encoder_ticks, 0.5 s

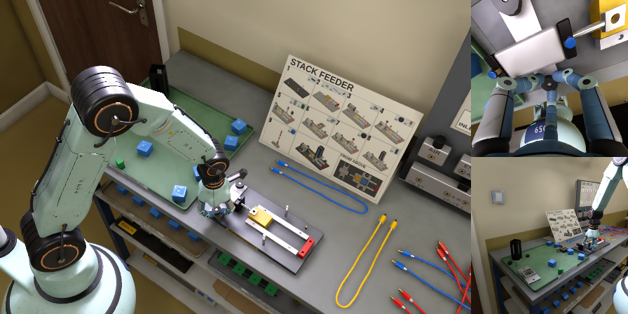R joints 26 22 125 6 27 113, 352 -177 939, 2 0 -100, -82 -58 -2, 19, tips 0 -17 144, 17 4 145, -13 13 145. Torso joints 310. Base. Camera -181 -621 2104, 49 35 -80, 57 -82 -1
2347,2297,3470,2114,2359,3338,19,0,-17,144,17,4,145,-13,13,145,310,0,0,2048

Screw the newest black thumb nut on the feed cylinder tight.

2346,2299,3467,2106,2363,3289,12,0,-18,144,17,4,145,-12,12,144,310,0,0,2048
